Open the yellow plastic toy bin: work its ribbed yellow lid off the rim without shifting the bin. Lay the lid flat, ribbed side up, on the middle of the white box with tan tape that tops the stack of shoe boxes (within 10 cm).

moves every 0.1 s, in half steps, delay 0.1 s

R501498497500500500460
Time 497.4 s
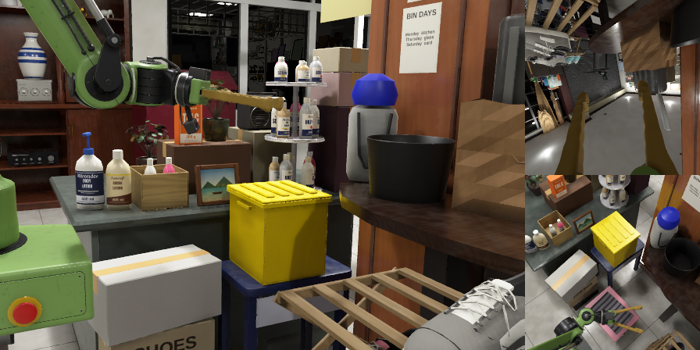C510 R511512495596513477523501597096e374405462

R498502507503500501460
R494506524504500500460
R489510543509498501460
R485514561516496502465
R478516577520494503500
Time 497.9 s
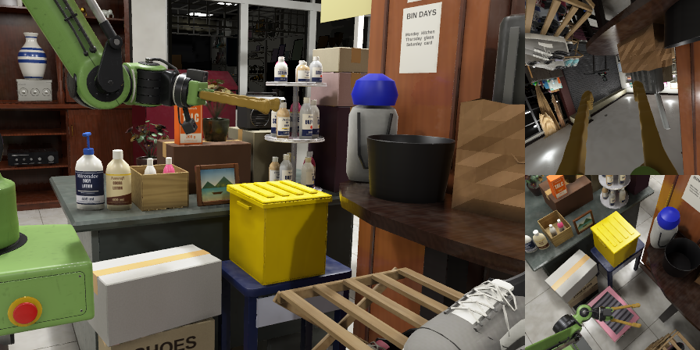C510 R509513502596515478523497597074e376405463

R474518594525494503500
R473522602529494504500
R471522603530492506500
R471522603530492506500
R469520604530492506500
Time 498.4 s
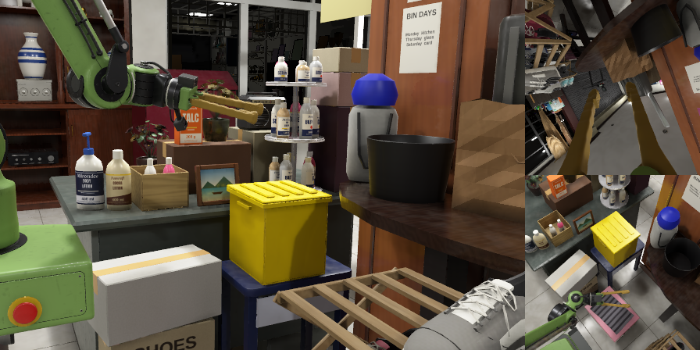C510 R501518528597522487519475595052e380405468

R472520605530492506500
R472522605530492506500
R472520605530492506500
R470520608530492506500
R470520606532492505500
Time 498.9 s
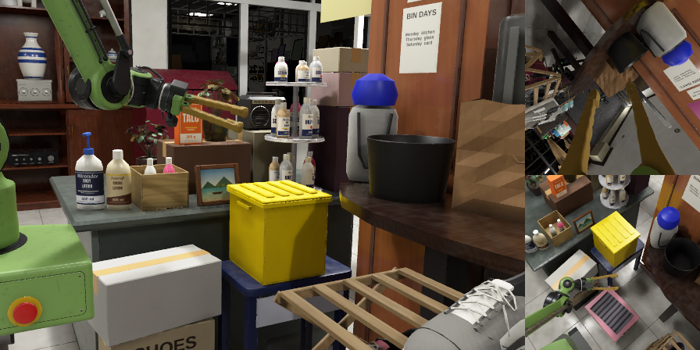C510 R492524555596527498515451586052e384406478

R470522606532492505500
R470520606530492506500
R470518606529492504500
R470520608529492504500
R470520608530492506500
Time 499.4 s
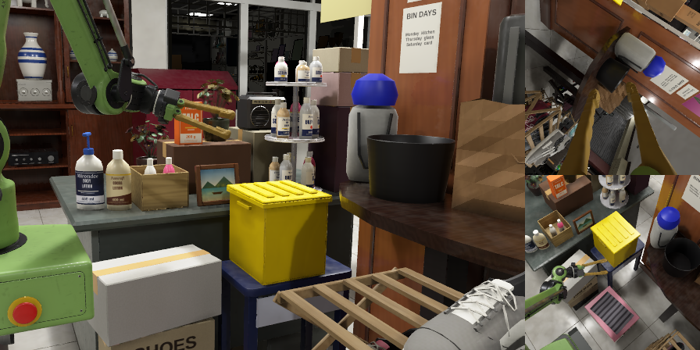C510 R483529583595529511513431571052e388409492

R472520607530492506500
R474518606530492506500
R477520609530492506500
R481518608530492506500
R486518608529492504500
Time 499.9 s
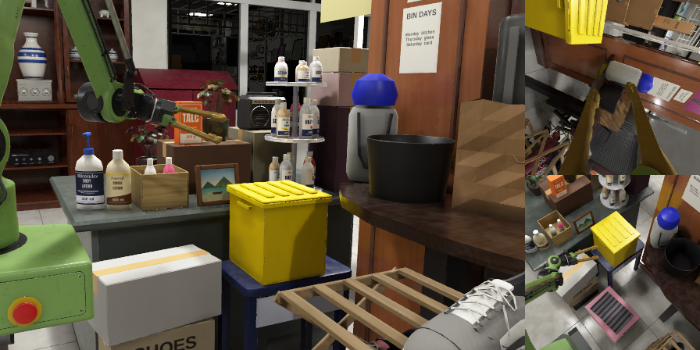C510 R476535612593528524513415551052e389415509

R490516609529494504500
R493516610529492504500
R498516612530492506500
R503516610530492506500
R507514609529492504500
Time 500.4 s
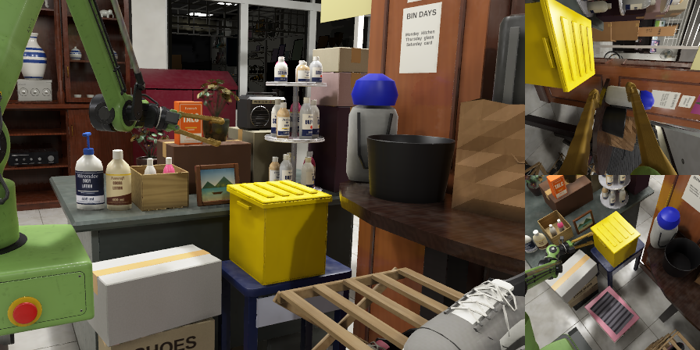C510 R474540641590524536514405528052e391424526

R513514606527492503500
R517514605522494502500
R519512595518496502500
R520510580
R518506559504498500500
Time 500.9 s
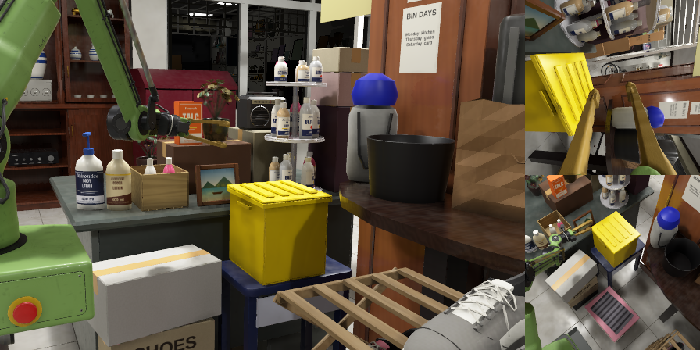C510 R477544668588518543516402509052e395436542

R514504542
R509502524
hold
R502498499
hold
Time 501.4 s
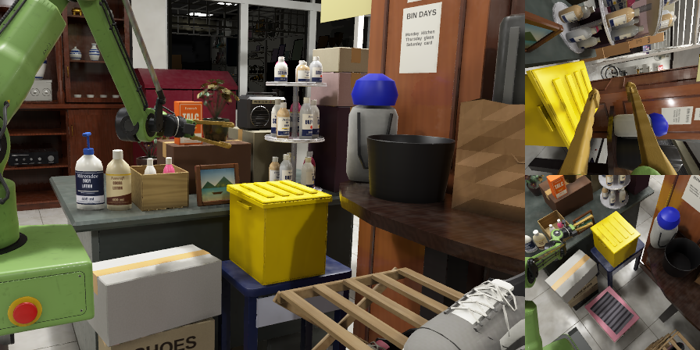C510 R479546676588518544516402508052e397441548

hold
hold
hold
R502496495
hold
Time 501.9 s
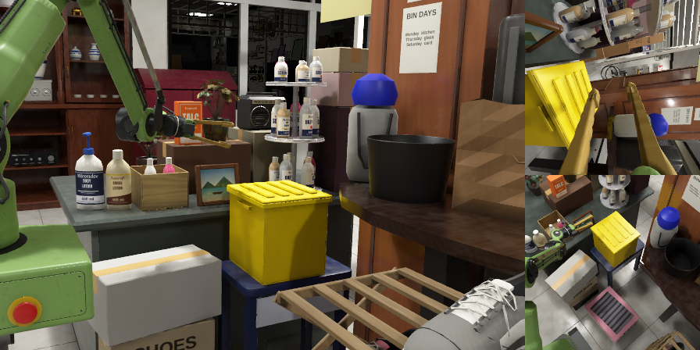C510 R479545676588518544516402508052e397441548

hold
hold
hold
R502504499e495526521
R500516500e495538521
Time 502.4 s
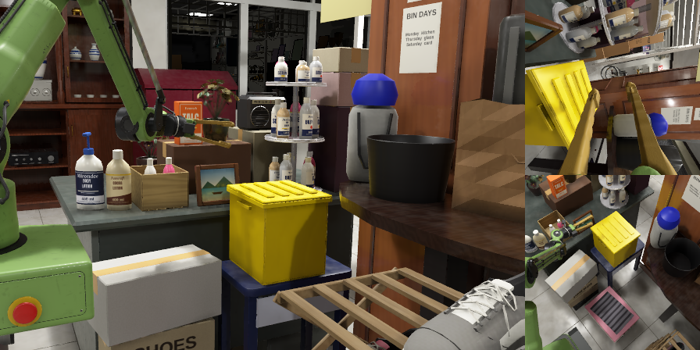C510 R479545676588518544516402508052e397441547

R501528497e496550519
R501538497e496560519
R501546497e499566524
R500550500e497568525
R502544499e498564522
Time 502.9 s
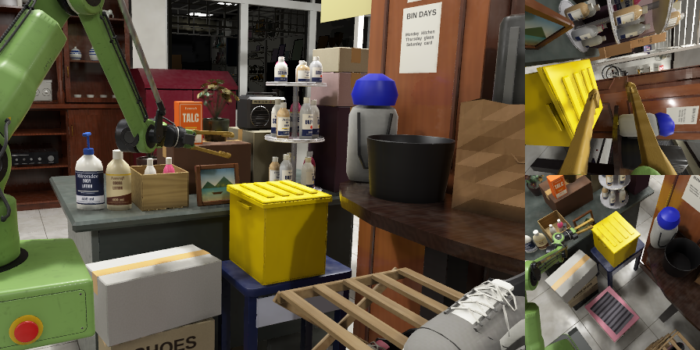C510 R479555676588518544516402508052e397449548

R502538499e497558520
R501532497e496554519
R499534498e496556517
R501536497e496558519
R502536499e496558519
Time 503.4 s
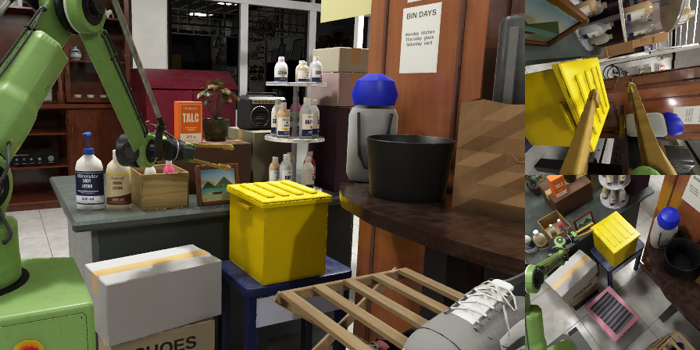C510 R479565676588518544516402508052e397460548

R502536499e496558519
R502536499e496556519
R501532497e496552519
R501530497e496552517
R501532497e496554517
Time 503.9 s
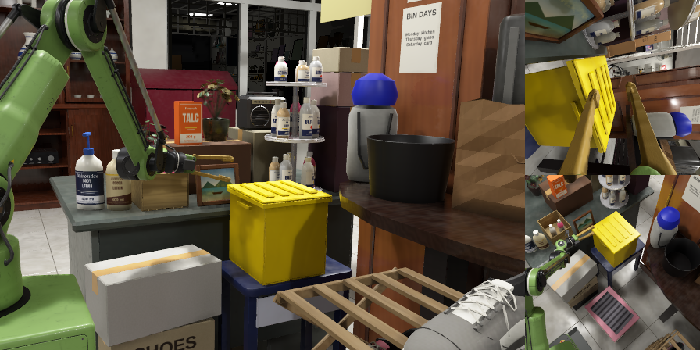C510 R479575676588518544516402508052e397469549

R502534499e496556517
R502534499e496556517
R500534500e496556517
R499534498e496554517
R501532497e496552517
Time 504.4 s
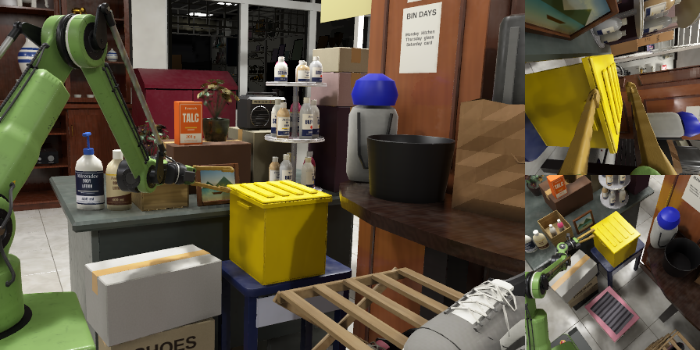C510 R479584676588518544516402508052e397479549

R501530497e498552516
R502530499e497554514
R502526499e495552510
R502516499e496540512
Re497528514
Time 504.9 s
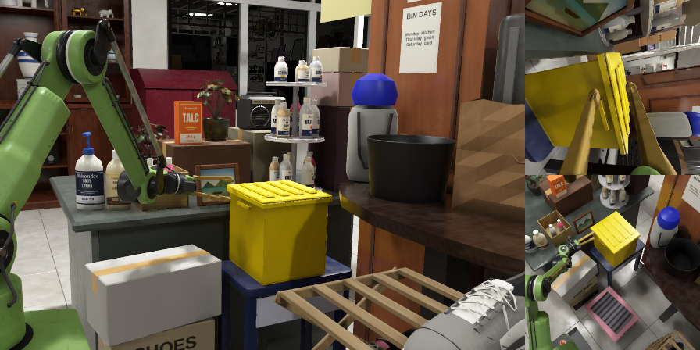C510 R479592676588518544516402508052e397488548

hold
hold
hold
R507500502498500505500
R513502506495500510500
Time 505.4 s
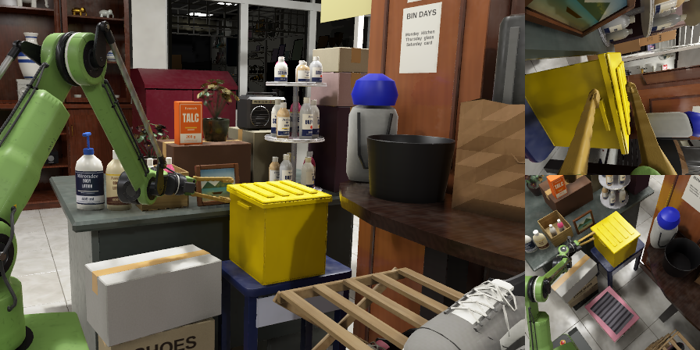C510 R479593676588518544516402508052e396489548

R517502506496498512500
R515502507496498512500
R515502505495500510500
R515500505495500510500
R515500505497500508500
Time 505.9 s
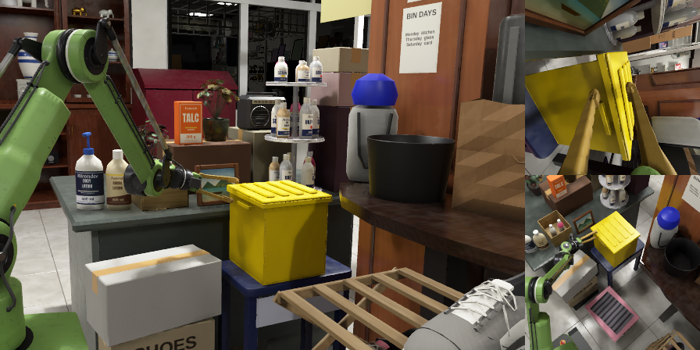C510 R483593678586528543525404513052e398487546

R517498504
R513500506
R512496504
R505490502
R504484499
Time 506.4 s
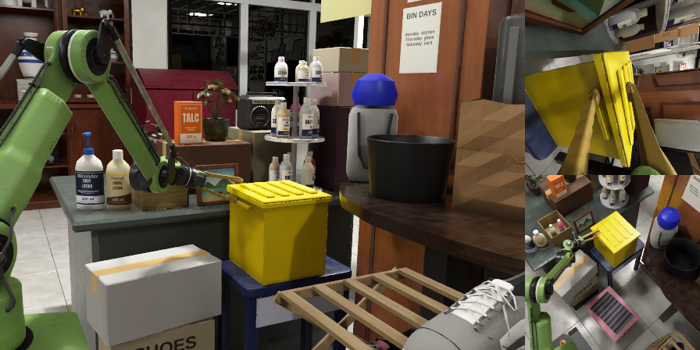C510 R486593680585531543528405514052e399488545

R501476497
R502472499
R502464499
R501460497
R501460497
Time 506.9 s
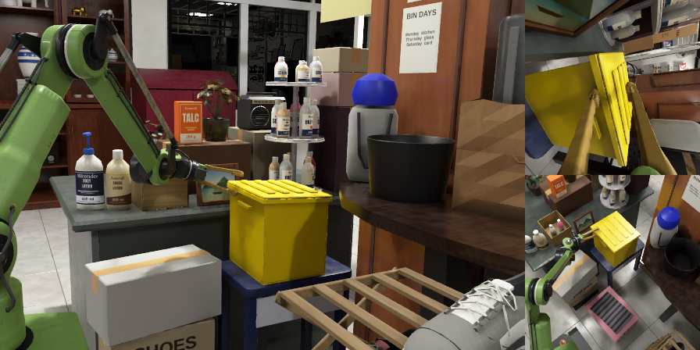C510 R487586680585531543528405514052e399485543

R499466498
R501478497
hold
R502498499
hold
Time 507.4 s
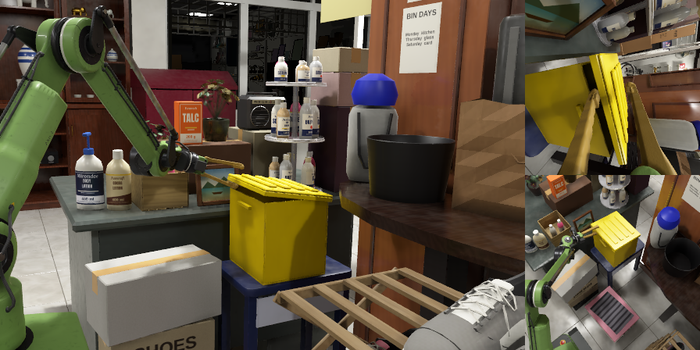C510 R487581679585531543528405514052e398482539

R503498501
R515498507
R529498515499500503500
R541500518
R546502519499500503500
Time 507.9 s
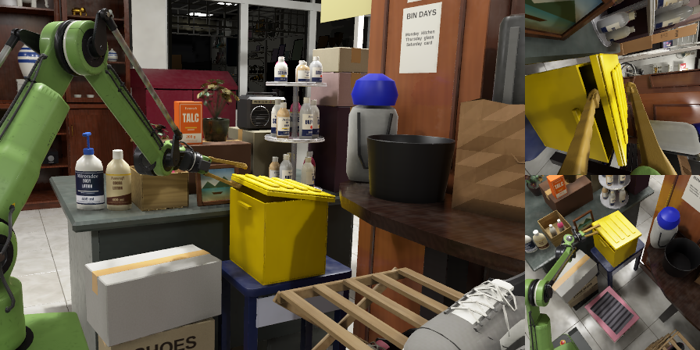C510 R490581682584532543529405514052e399483541

R546512521
R542522520499500503500
R536532516
R533534513
R531532514
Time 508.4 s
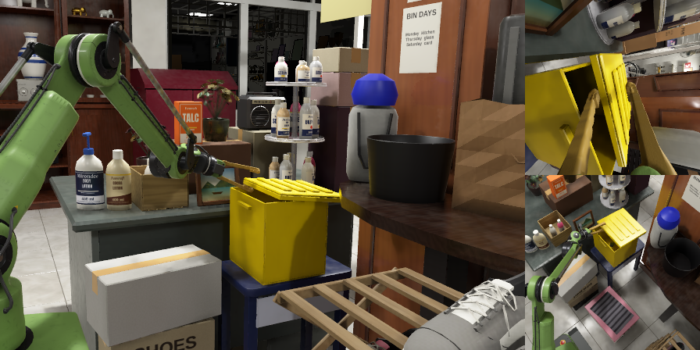C510 R501587687584534542531406515052e405489546

R529528515
R523518510
R515506505
R506494500501500497500
R504488499504500494500
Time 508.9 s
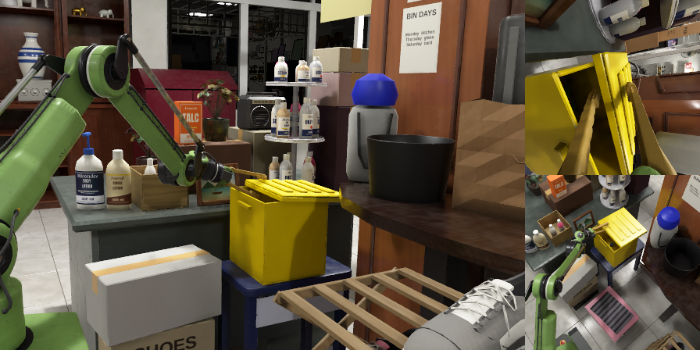C510 R507592690584534542530406515052e409496550

R502482499505500490500
R501474497506500487500
R499470498507500485500
R499464498510500481500
R499464498510500481500
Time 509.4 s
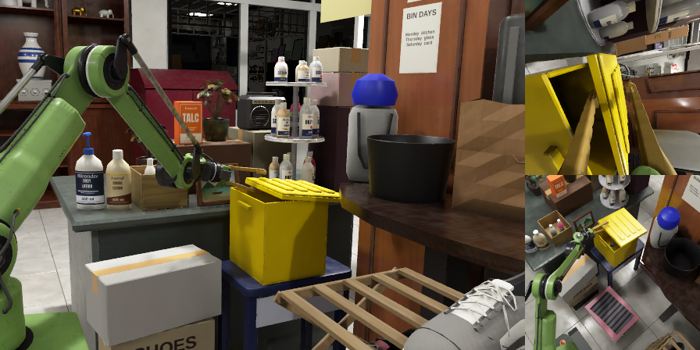C510 R507586690587523544520403510052e408495550

R499464498510500481500
R499470498509500484500
R499478498506500487500
R499486498
hold
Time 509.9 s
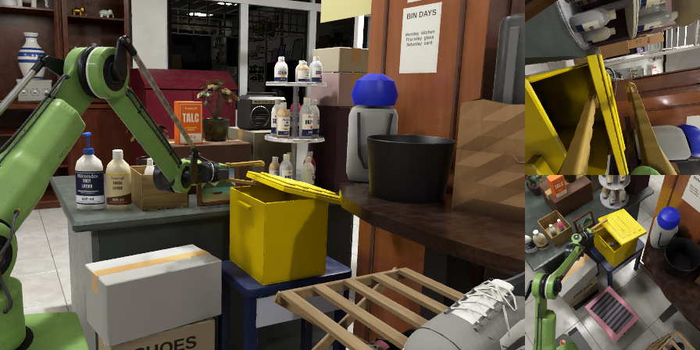C510 R506579690589508545507400504052e408496551

R502498499502500499500
hold
hold
R499496498500500500460
R499498498500500500460
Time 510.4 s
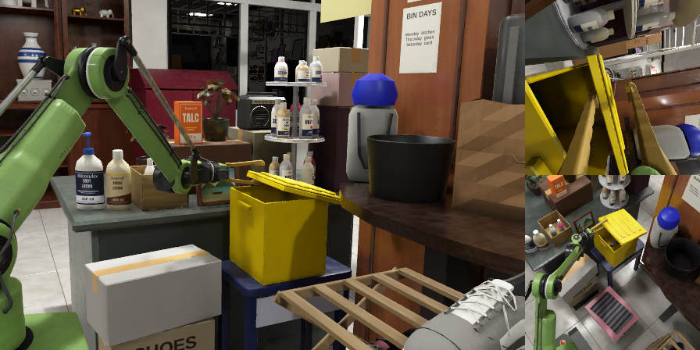C510 R506579690589507545506400503052e408496551

R501498497500500500460
hold
R501496497500500500460
R499498498500500500462
hold
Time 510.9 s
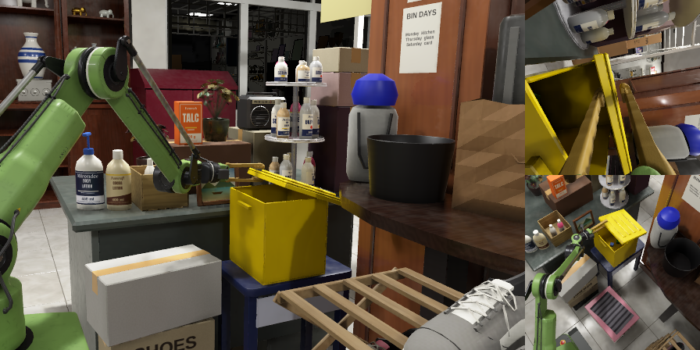C510 R506579690589507545506400503025e408496551

hold
hold
hold
hold
R502486499
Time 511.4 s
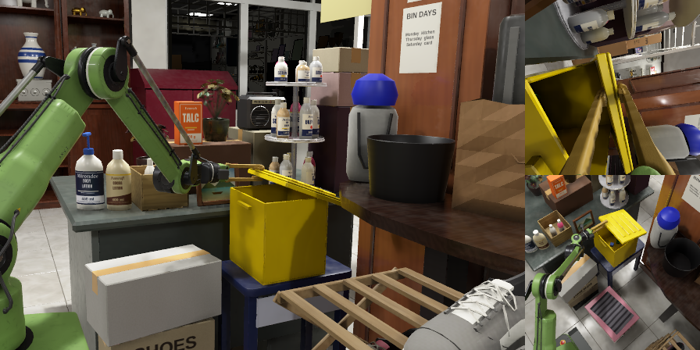C510 R506579690589506545506400503019e408496551

R502470499
R501448497
R501430497
R501418497
R501416497
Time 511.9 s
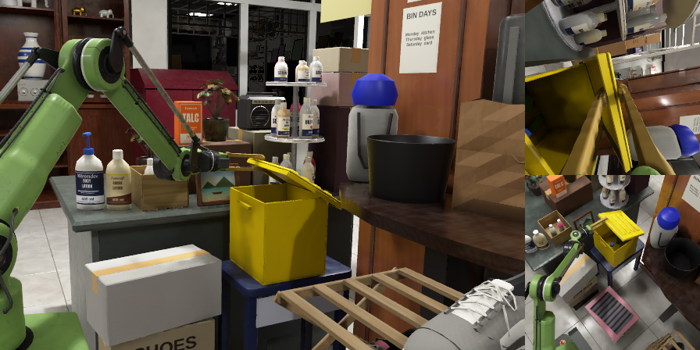C510 R507568690589508545507400503019e406492548

R501426497
R500440496
R501464497
hold
R502494499
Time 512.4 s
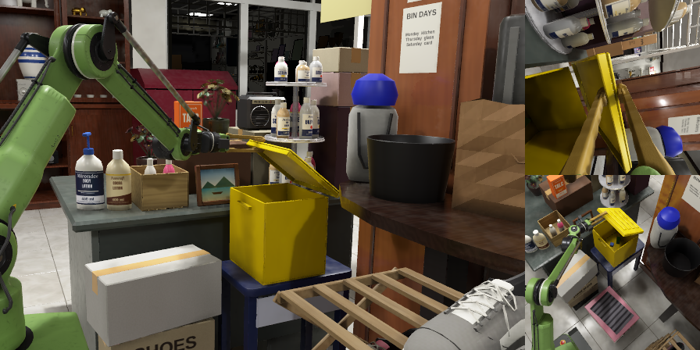C510 R506554690589508545507400503018e404485541

hold
hold
R499486498
R499468498499500498500
R493448494498500501500
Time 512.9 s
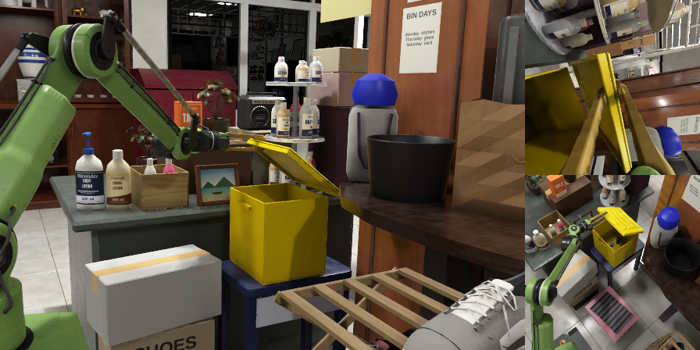C510 R506552690589507545507400503018e404485541

R485436489496500501500
R457442476496500501500
R426464462497500503500
R404482451499500503500
R399492444497500503500
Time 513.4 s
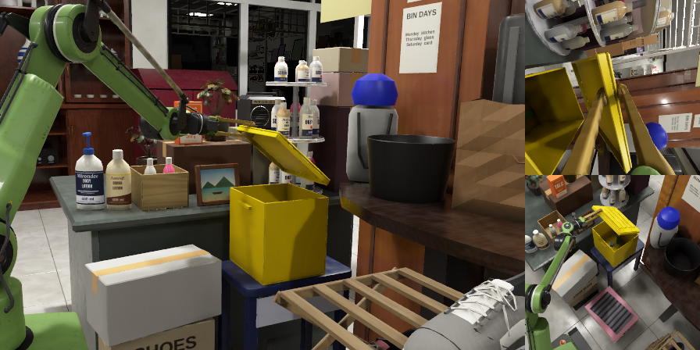C510 R495541684589512544511401506018e398476532

R398498447497500503500
R398500447497502503500
R400500446495502504500
R400498446496500506500
R398500447
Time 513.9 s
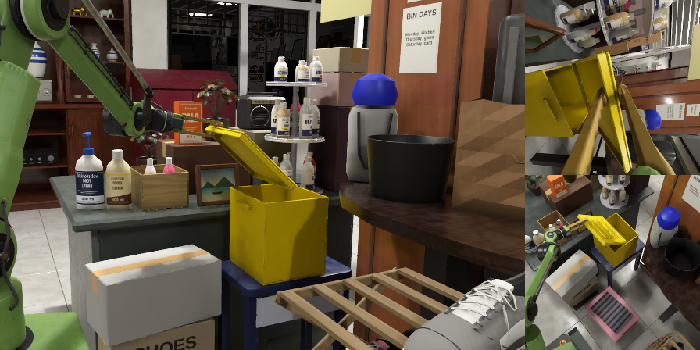C510 R468541671589518543516402509018e386466518

R398506447
R402520450499500498500
R407534452
R413552456
R421566455
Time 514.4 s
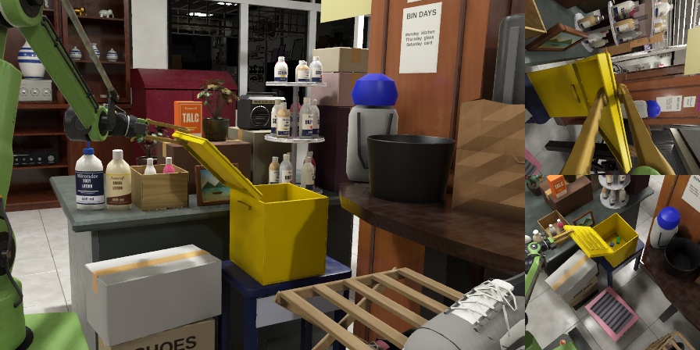C510 R442546658588520543517402509018e378461508

R429578461
R436586467
R442592471
R446596471
R451598474
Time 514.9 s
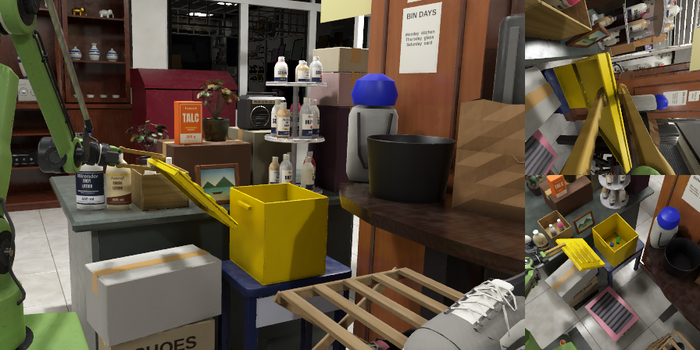C510 R425568649588519543517402509018e372464515

R452600475
R457594476
R460582479
R465572481
R466562483499500503500
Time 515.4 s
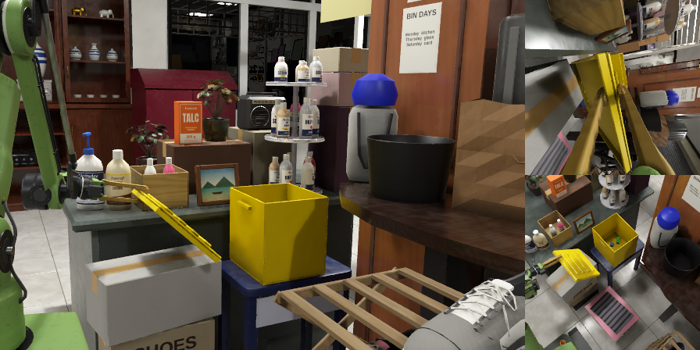C510 R413592643588519543517402509018e366473531

R465554481496500506500
R460550479493500509500
R457558478491502516500
R456562474488502520500
R457568476486500520500
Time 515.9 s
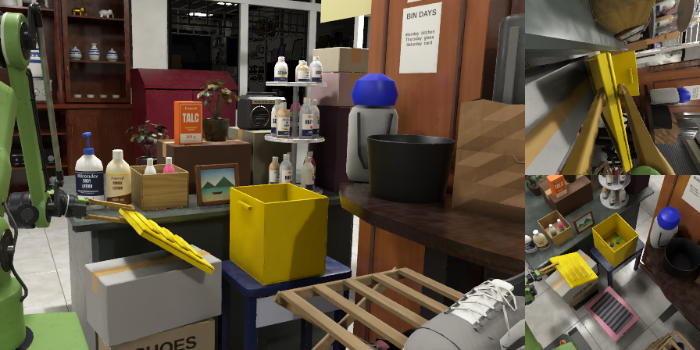C510 R402607637587526543523403511020e359479539

R457572478488500520500
R465568481488502520500
R471566485489502517500
R476554492490498514500
R477544500492496512500
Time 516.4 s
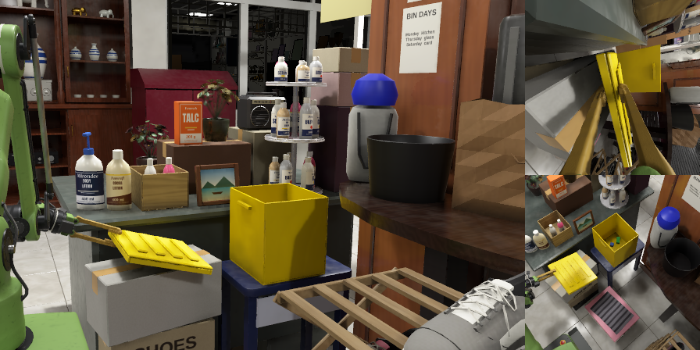C510 R393625633583538541534408517022e354485544

R479528508493492509500
R480518514493490509500
R485508512494490507500
R492502507
R498500501495496504500
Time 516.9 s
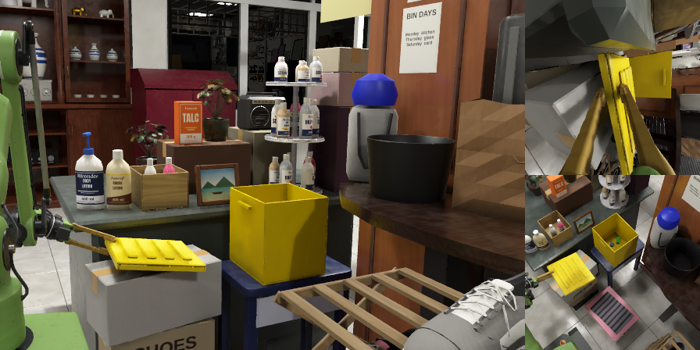C510 R388631635579543544537410522024e351488547

hold
R502498499497498503540
R500500500501500502500
R502502499498498505500
R502504499495498508500
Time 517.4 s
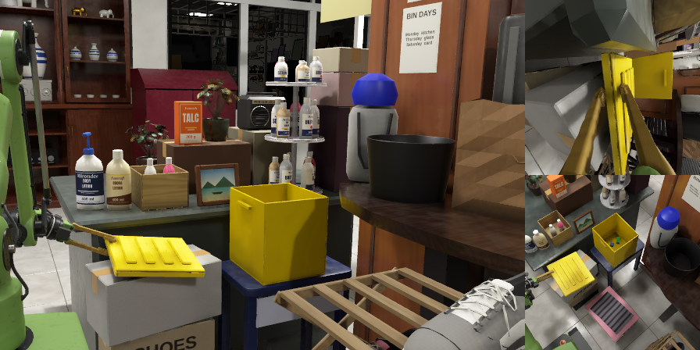C510 R388631635578544545538410522031e352488547

R504504499492498512500
R503508501491500516500
R504508499488500520500
R501508497488500520500
R499506498490500519500
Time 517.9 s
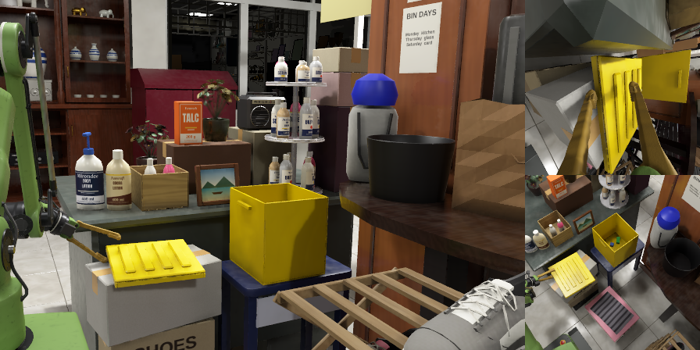C510 R388633635571557541549418529064e355484543

R497502497493500515500
R493500494495498510500
R488500490496498506500
R480498486
R475488484
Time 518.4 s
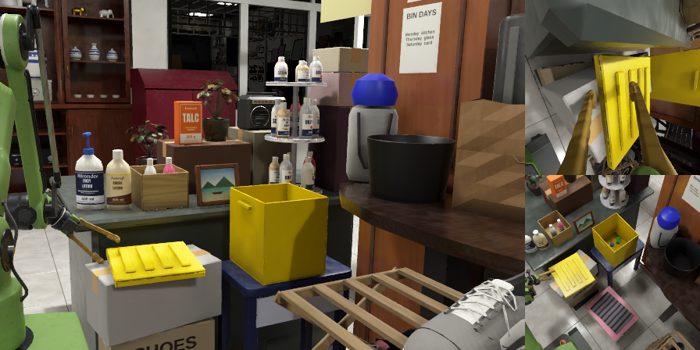C510 R386634634565566538556425534064e358480539

R471476481
R471456479
R469438482
R474426482
R476422483
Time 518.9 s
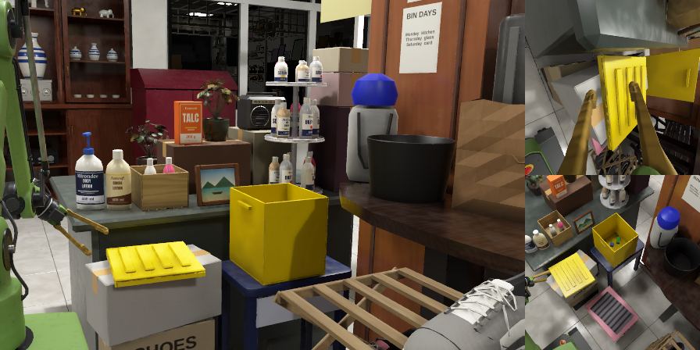C510 R378624629565566538557425534064e356474530

R479428484
R482438487
R488452492
R491464493502500499500
R494478496
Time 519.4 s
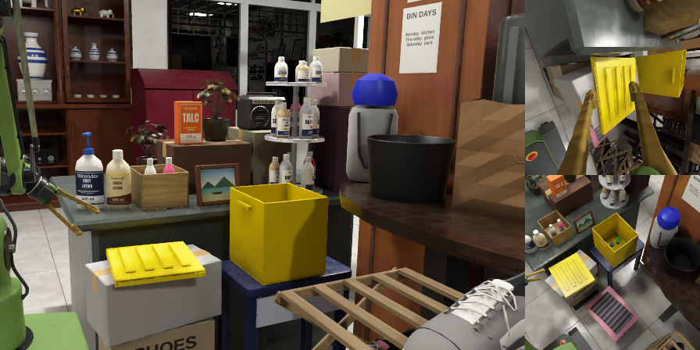C510 R374608626565566538557425534064e358465514

hold
hold
hold
hold
hold
